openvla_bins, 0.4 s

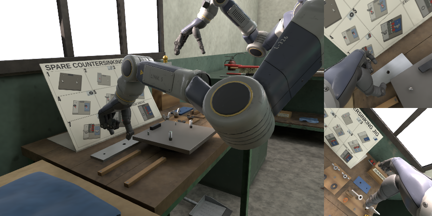R 119 -241 975, 4 97 25, -92 -6 38, 96, tips 15 -12 123, 21 106 124, 4 106 125, -13 107 122, -28 104 102. L -131 84 705, 3 97 25, 78 13 -62, 41, tips 15 -9 117, 15 -85 118, 6 -44 75, -10 -41 66, -22 -39 60. Base. Camera 296, -4 -97 -25

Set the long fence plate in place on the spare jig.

128 128 128 128 128 128 255 128 128 128 128 128 128 128 128 128 128 128 128 128 128 128 130 148 134 127 116 124 108 128 128 128 128 128 128 128 128 128 128 128 128 128 128 128 128 128 128
